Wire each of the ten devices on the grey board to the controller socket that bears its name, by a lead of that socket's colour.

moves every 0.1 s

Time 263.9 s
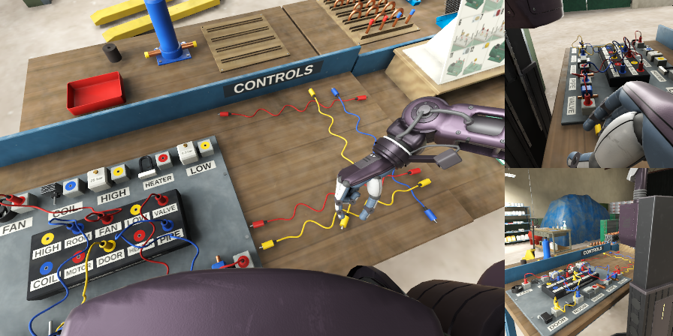C562 R546605280494572431400499508016t513519604i513559605m506536562r492534556l482533550e608547263 E500562

R536535534500522499500
R531548528500524499500
R524555521500523499500
R517554515500518499500
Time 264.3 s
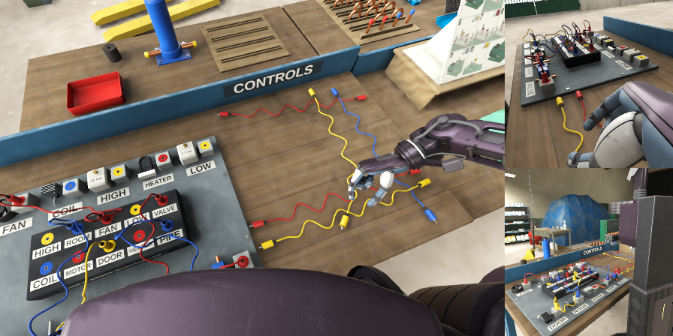C562 R558622291472571436408500539016t513519604i513559605m506536562r492534556l482533550e608553262 E500562

R512548511501512499500
R507536507501506499500
R504524504
R502511502
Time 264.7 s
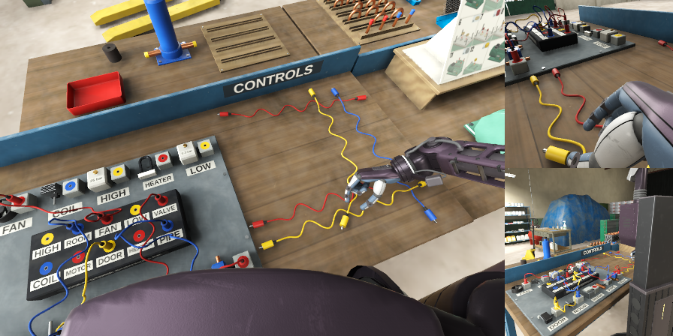C562 R562638295466572439413500549016t513519604i513559605m506536562r492534556l482533550e605560267 E500562

hold
R499500500
hold
R498501499
R496506494
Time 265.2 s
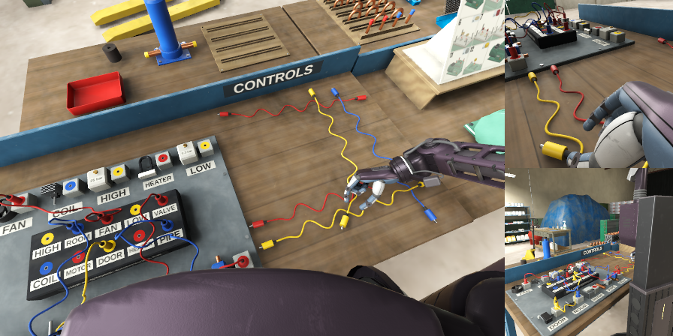C562 R562639295466572439413500549016t513519604i513559605m506536562r492534556l482533550e605561268 E500562

R493512489
R492515486
R491515486
R492513488500501500500
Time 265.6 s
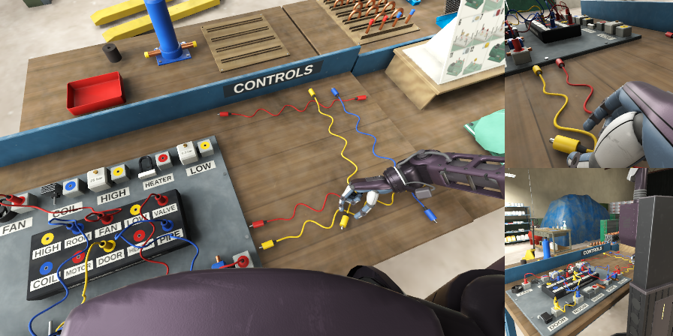C562 R559644290466572439413500549016t513519604i513559605m506536562r492534556l482533550e604563267 E500562

R494511490
R496506494
R498502498
hold
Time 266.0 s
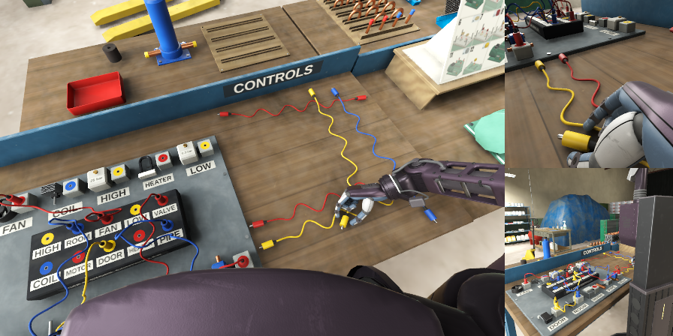C562 R558648288465572440413500550016t513519604i513559605m506536562r492534556l482533550e604565267 E500562

Rt500505500i500496500
hold
hold
Rt500504500i500496500
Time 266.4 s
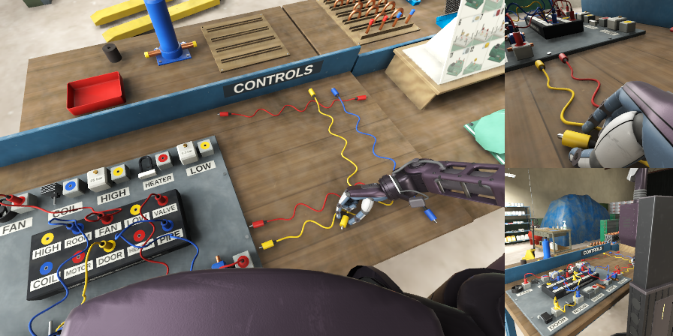C562 R558648288465572440413500550009t513524604i513556605m506536562r492534556l482533550e604565267 E500562

Rt500503500i500496500
Rt500503500i500496500
Rt500504500i500496500
Rt500499500i500499500
Rt500504499i500496499m500500499r500500499
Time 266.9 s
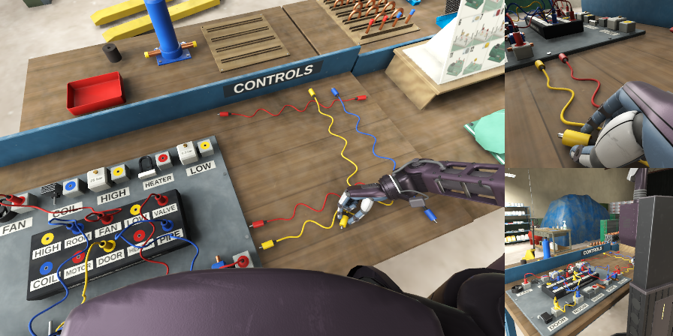C562 R558648288465572440413500550005t513526605i513552606m506536562r492534556l482533550e604565267 E500562

Rt501509497i502492497m500500498r500500498l500500498
R499498499t501512496i502489496m500500497l501500498
R499491499r500500497
R499482500t501511497m500500497l501501498
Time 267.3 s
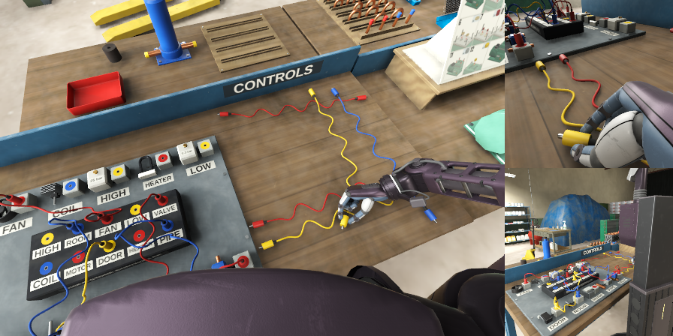C562 R558646287466572440413500550004t513528604i513551605m506537560r492534554l482533548e605564266 E500562

R499471500r500500498
R499463499m500500497r500500498l500500498
R499457499r500500498l500500498
R499454500
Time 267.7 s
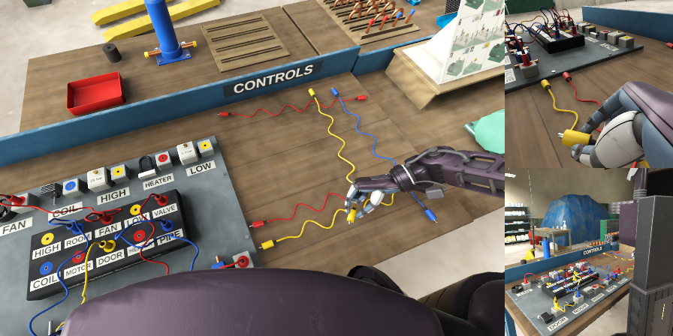C562 R558632288466572440413500550004t513528604i513551605m506537557r492534551l482533546e609556259 E500562

R499455500m500500497r500500498l500500498
R499459500
R499469499
R499478500m500501498r500501498l500501499
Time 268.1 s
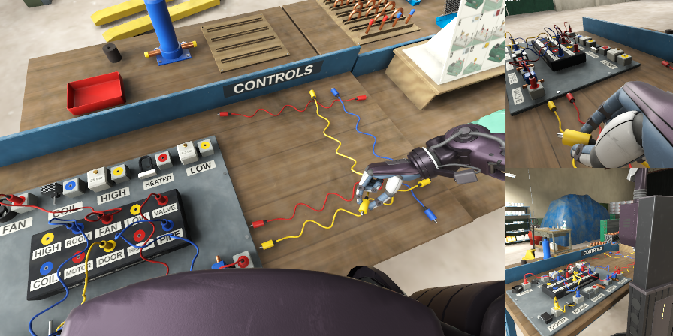C562 R558616288466572440413500550004t513528604i513551605m506537554r492534549l482533544e612551251 E500562

R499489500
hold
hold
hold
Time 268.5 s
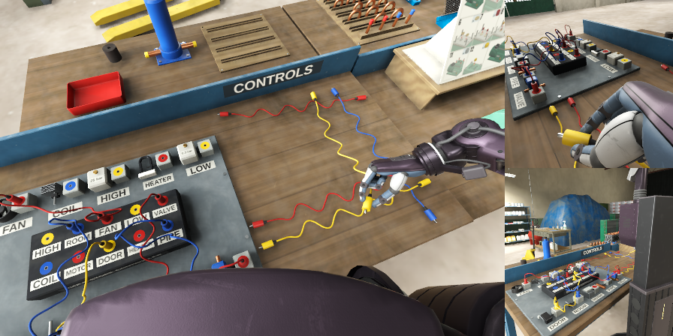C562 R558613288465572440413500550004t513528604i513551605m506538553r492535548l482534543e612551250 E500562

hold
B500501501
B498508509
B494521524
B489536542
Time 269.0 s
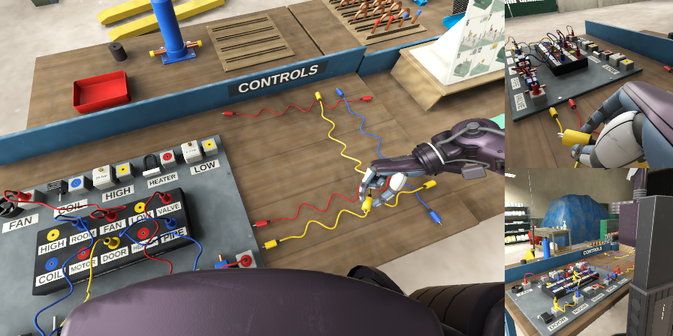C562 R557613288465572440413500550004t513528604i513551605m506538553r492535548l482534543e609551250 E500562

B486548556
B483556566
B482558569
B482556567
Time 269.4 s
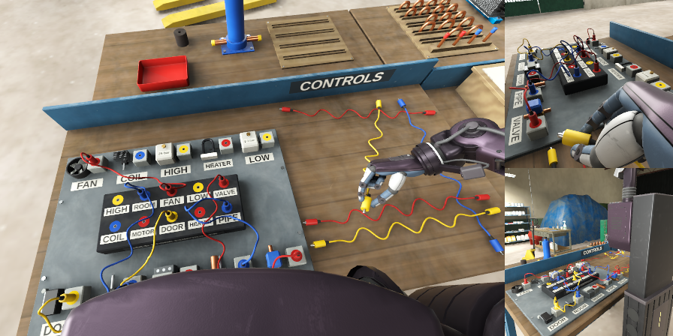C562 R557613288466572440413500550004t513528604i513551605m506538553r492535548l482534543e612551249 E500562

B485549559
B488539547
B492526531
hold
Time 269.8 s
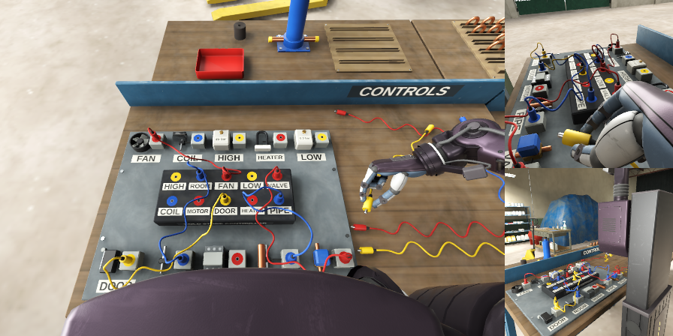C562 R559613288466572440413500550004t513528604i513551605m506538553r492535548l482534543e613551250 E500562

hold
hold
hold
hold
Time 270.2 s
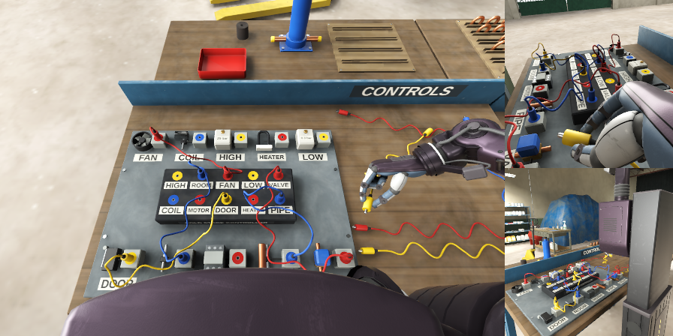C562 R558613288465572440413500550004t513528604i513551605m506538553r492535548l482534543e611551250 E500562

hold
hold
Rt502511496r500501499l500501499
hold
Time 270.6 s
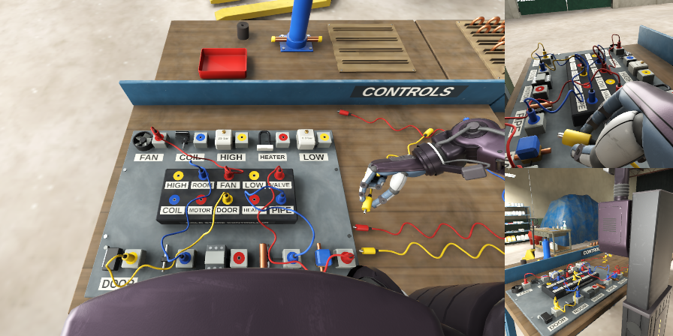C562 R558613288465572440413500550004t513528604i513551605m506538553r492535548l482535543e612551250 E500562

hold
hold
R491498507
R482497515502499500500
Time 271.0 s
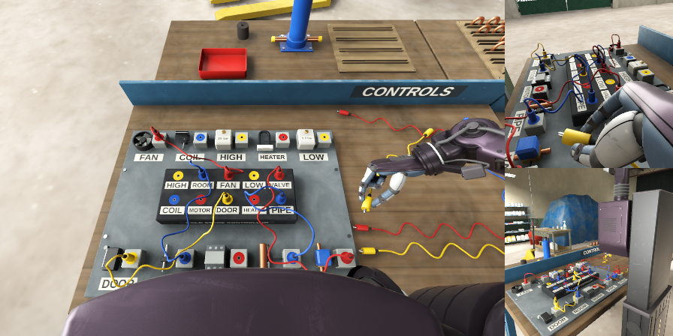C562 R557613289465572440413500550004t513528604i513551605m506538553r492535547l482535542e612551251 E500562

R471496523508495502500
R465496528514490504500
R459497532522485506500
R457498534527482507500
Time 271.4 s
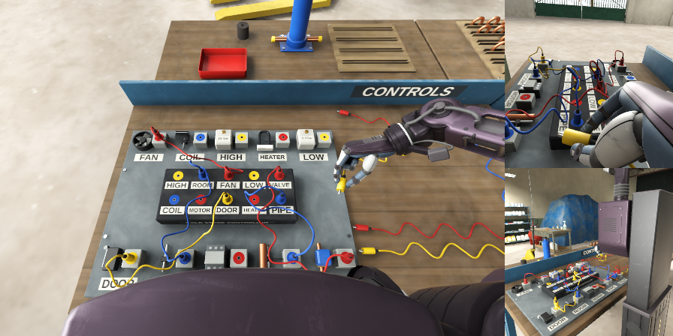C562 R544612300469581450408488537004t513528604i513551605m506538553r492535547l482535542e608551264 E500562

R458498532529481508500
R460498530530480509500
R464499528530480509500
R465499527530480508500
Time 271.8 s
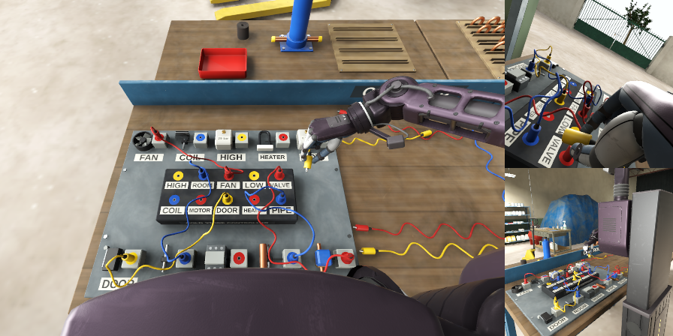C562 R528612314469593478405468499004t514528604i513551605m506538553r492535547l482535542e600554278 E500562

R466499525530481508500
R466500525530481509500
R467501526530480509500
R467502527530480508500
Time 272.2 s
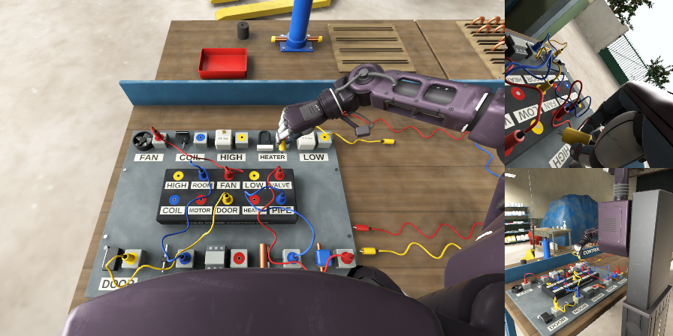C562 R514612326460591508415466460004t514528604i513551605m506538553r492535547l482535542e591559288 E500562

R464504529530480508500
R463509529530481508500e468515522
R464518529529481508500
R466526528527483507500t499511497r499501500
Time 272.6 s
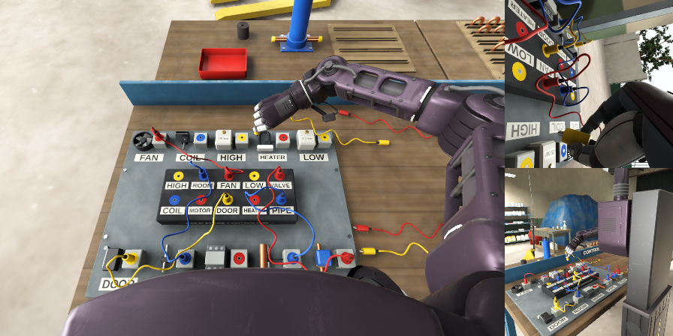C562 R499616339445578530435482426004t514528604i513551605m506538553r492535547l482535542e578567297 E500562

R473533522520487505500
R482533514514492503500
R490527508508496502500
R495518503
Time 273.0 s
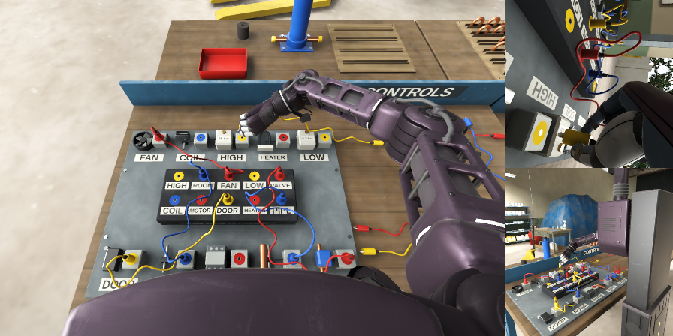C562 R491628347436567538446496416004t513528604i513551605m506538553r491536547l482535542e565576300 E500562

R497509501
hold
hold
hold
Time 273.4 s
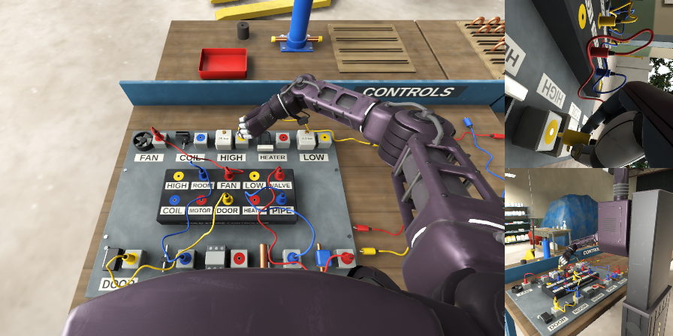C562 R490631347436567538446496416004t513528604i513551605m506538553r491536547l482535542e563578301 E500562

hold
hold
hold
hold
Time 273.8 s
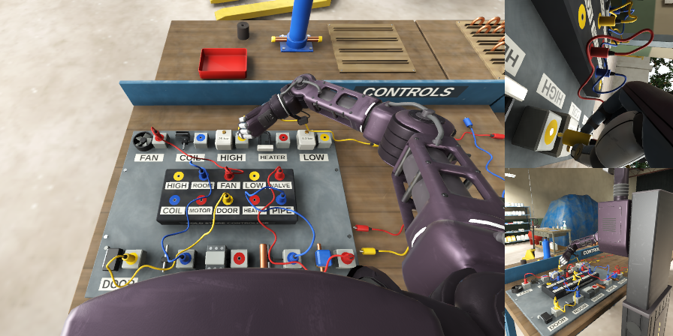C562 R490631347436567538446496416004t513528604i513551605m506538553r491536547l482535542e563578301 E500562

hold
hold
R500501498501500498500
R500502498501500496500
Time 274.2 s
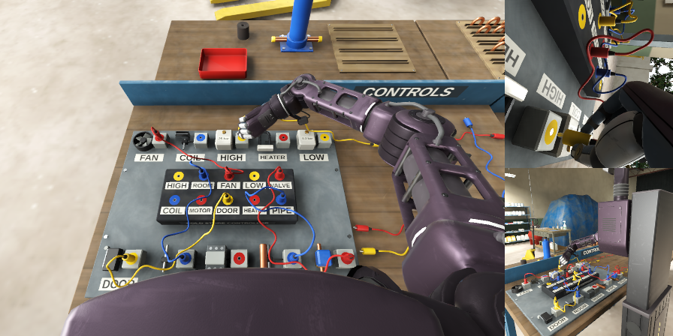C562 R490631347437567538446497416004t513528604i513551605m506538553r491536547l482535542e564578301 E500562

R500503498
R499503499
R499503499
R499503499
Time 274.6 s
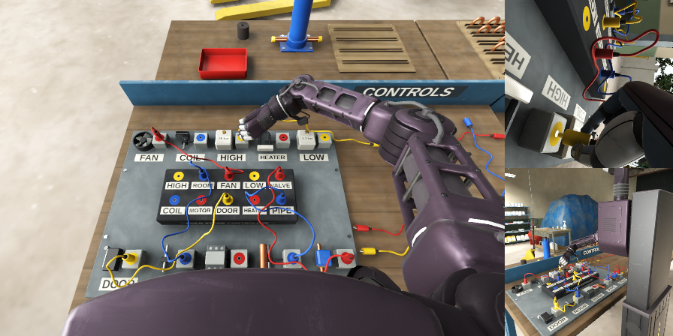C562 R490632347438569539446499416004t513528604i513551605m506538553r491536547l482535542e563577301 E500562

R499503499
R499503499499500500500
Rt502511497
hold
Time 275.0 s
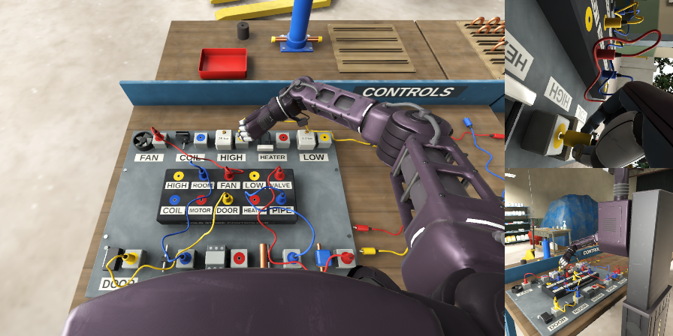C562 R490633347438569538446498416004t511528604i513551605m506538553r491536547l482535542e563578301 E500562

R500501500500500500500
hold
hold
hold
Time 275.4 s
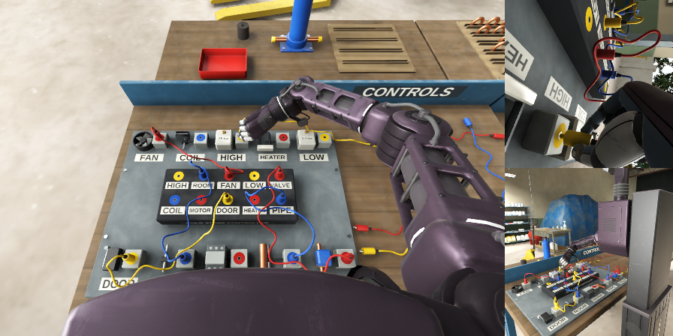C562 R491633347438569538446498416004t512528604i513551605m506538553r491536547l482535542e563578301 E500562

R499501500499500501500t504513496i502487496
R499501500498500501500t505520492i504480492l500500501
R499502500497500501500t505521491i504479491
R499503500497500501500t504522491i504479491
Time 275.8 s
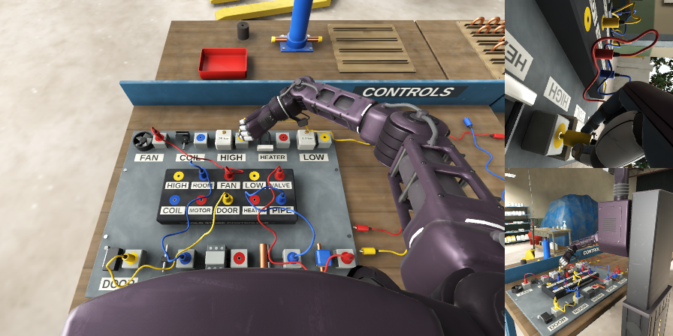C562 R490633347437568536446495416003t512529604i513551605m506538553r491536547l481535543e562579301 E500562

R499505501498500501500
R499505500498500501500
hold
hold
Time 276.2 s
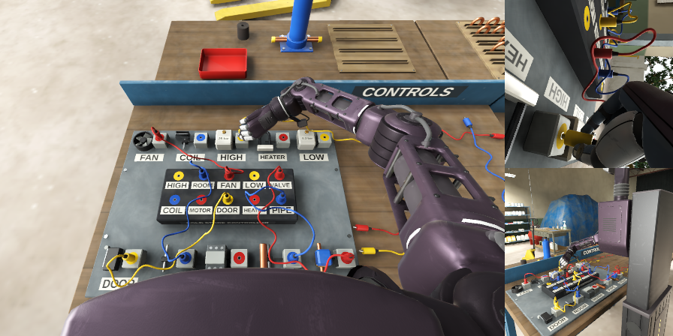C562 R491634348435568534446491416003t511529604i513551605m506538553r491536547l481536543e560580301 E500562

hold
hold
hold
R499501499t503511496i502489496
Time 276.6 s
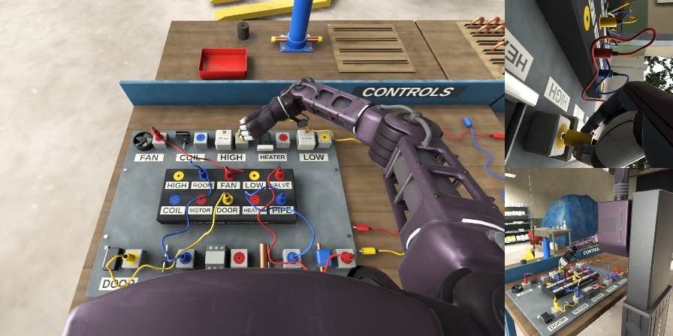C562 R490634348435568534446491416003t511529604i513551605m506538553r491536547l481536543e560580301 E500562

R500498499t501500500i500499500
Rt500498500i500502500
R499498499500500501500t500496500i500504500
R501496497502500504500
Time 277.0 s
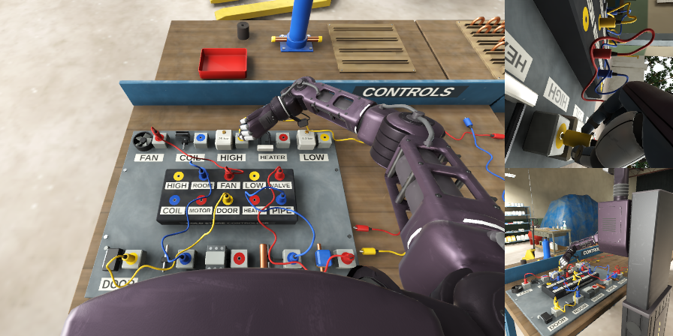C562 R491633347435568534446491416007t512526604i513554605m506538553r491536547l481536543e561580301 E500562

R503493496504501508500
R504492495504501509500i499500500
R503493496503501508500t500498500m500499503r500499502l500499502
R502496497502500505500i500501500m500500505r500498503
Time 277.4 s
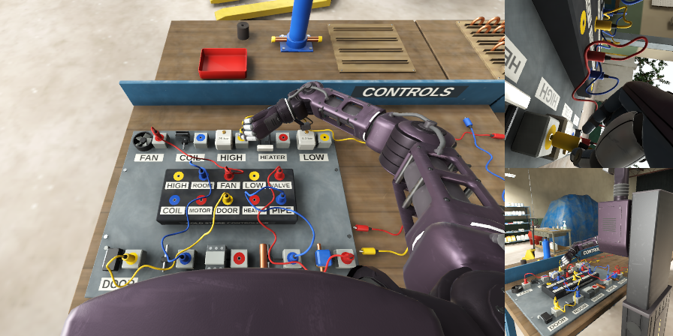C562 R492630346429559538446489416010t512524604i512555605m506537553r491536547l481535544e566582298 E500562

Rt501498500m499500505r500498506l501498504
Rm499500504r500500504
Rr500500503
R498499500m500500502r500500502l500500501
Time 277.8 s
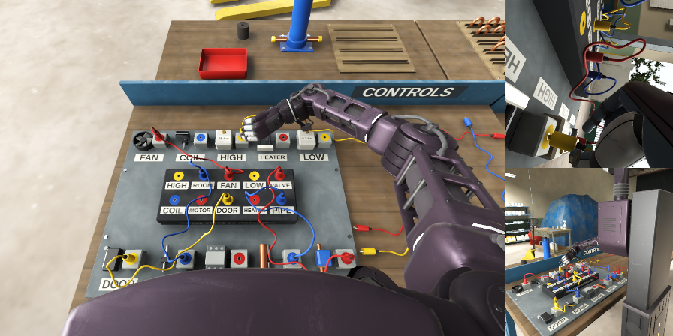C562 R492630346428557538447489416012t512522604i513557605m505537558r491535553l482533547e566582297 E500562

R496499503m500500502l500500501
R494499505500501500500r500500502l500500501
R494500504m500500502l500500501
Rm500500502l501500501
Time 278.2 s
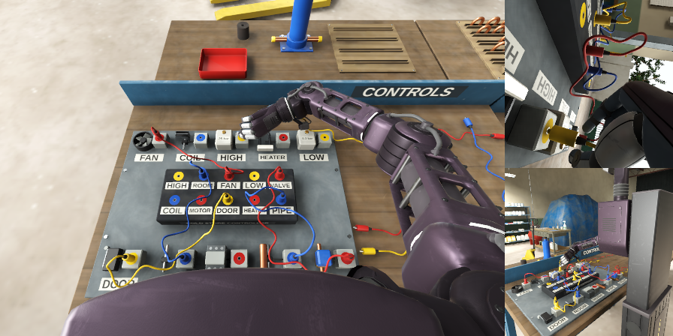C562 R491630348428557539446489416012t512522604i513557605m505537560r491534555l481533549e564582298 E500562

hold
Rt500503500i500496500l501500501
Rm500500501
Rt500503500i500496500
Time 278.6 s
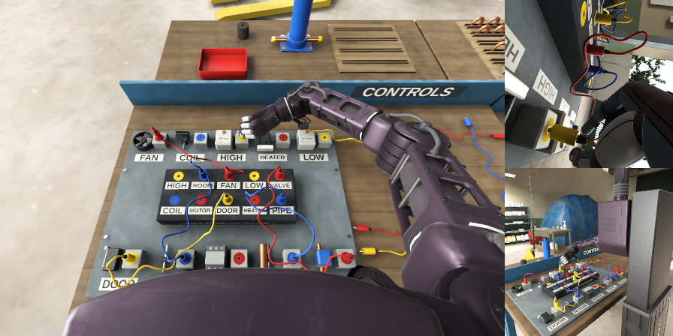C562 R491630348428557539446489417008t513524604i513554605m505536562r491534555l482533550e564582298 E500562

Rt500503500i500496500r500499500
Ri500496500
Rt500503500i500496500
Rt500497500i500495500
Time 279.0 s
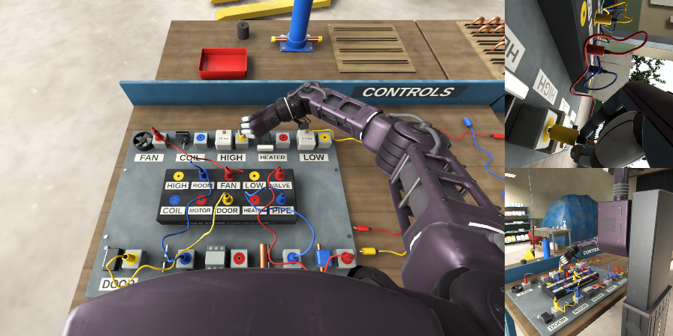C562 R491630348428557539446489417003t513527604i513549605m505536562r491534555l482533550e564582298 E500562

Ri501495500
Ri501495500
Rt500502500i500498499
Rt501508499i501494497m500500498r500500499l500500499
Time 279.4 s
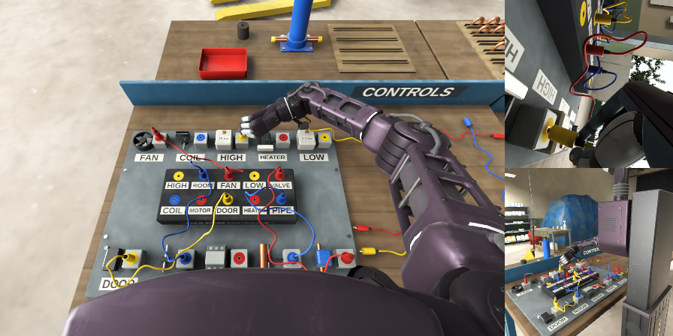C562 R491630348428557539446489416003t513525604i514546605m505537562r491534555l482533550e564582298 E500562

Rt501511498i501491496m500500497r500500497l500500498
Rt501508498i501494497
Rt500503499i500497499m500500497l501500498
R499500499i500498500m500500497r500500498l501500498
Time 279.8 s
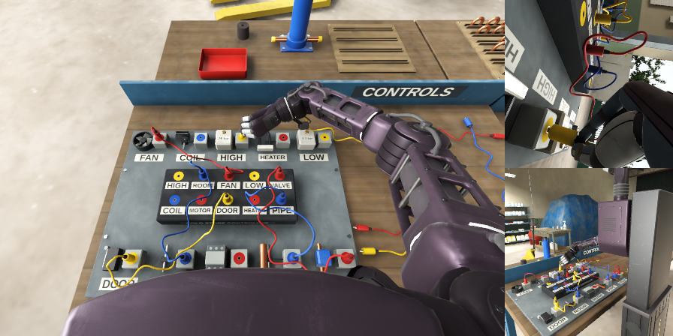C562 R491630348428557539446489417000t513528604i514545604m505537559r491533553l482533547e564582298 E500562

R498501498t500502500
R497502497m500500498r500501498
R497502498t501503500i501496499l500501499
R498502499t501505499i501495498
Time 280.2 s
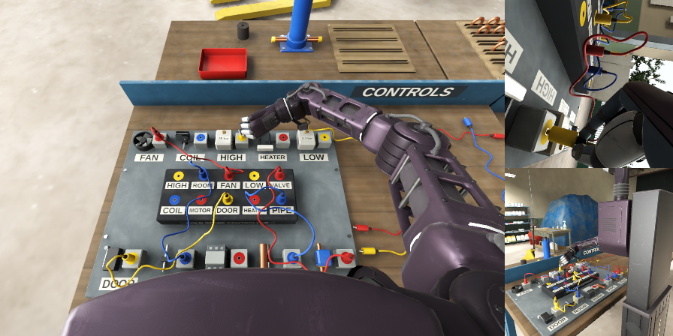C562 R490630347428557539446489417000t512528604i514545605m505537557r492534551l482534546e564582298 E500562

Ri501494498m500500499r500501499l500501499
Rt501506498i501493497m500501498r500501498l500500499
Rt502507498m500500498l500500498
Rt502508497i502492496m500500498r500501498
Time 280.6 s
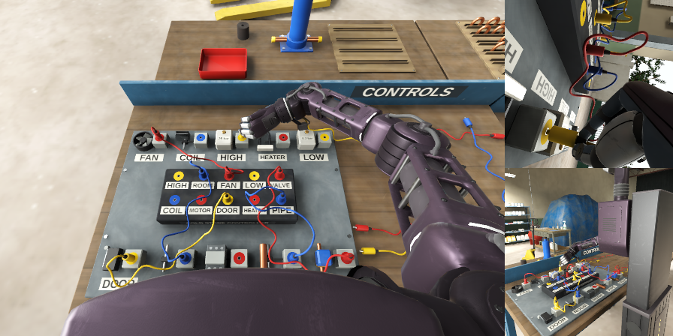C562 R490630347428557539446489417000t512529604i514544605m505537555r492535549l482534544e564582298 E500562

R499505499m500500498
R499508500t502509498i502491497r500501498l500501499
R500510501t502508498i501491497
R500512502
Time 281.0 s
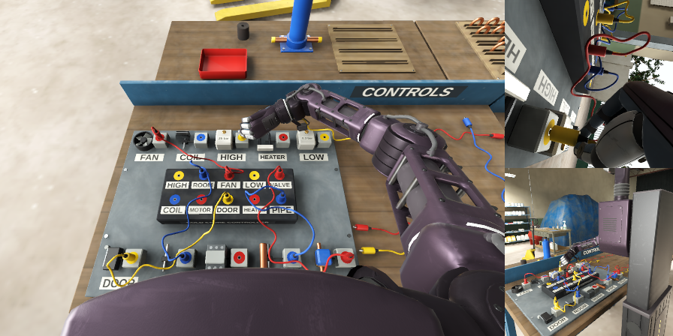C562 R490631348427556539446489416000t511531603i514546605m505537553r492536547l481535543e563583299 E500562

hold
R500507501
hold
Rt504505499i502488496
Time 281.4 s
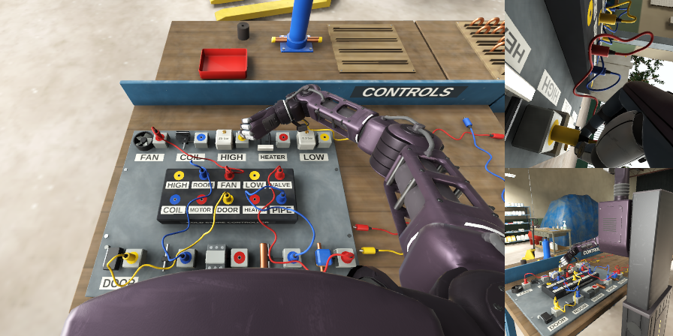C562 R490632348427556539446489416000t511531603i513547605m505537553r492536547l481535543e562584299 E500562

Rt503504499i502491497
R500502500t501501500i501497499
R498498499500500500500t500499500i500501500
R498498499t500497500i500503500
